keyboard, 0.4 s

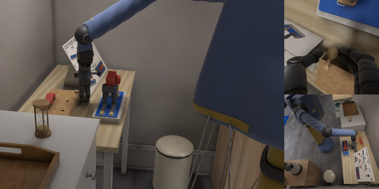R -256 765 1652, -9 94 33, 20 34 -92, 50, tips 0 -37 176, 15 35 178, -15 36 178. Base. Camera 801, 3 41 91, 100 -6 0

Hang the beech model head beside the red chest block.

> f1 x2 thumb 0 2 0 index 0 -2 0 middle 0 -2 0
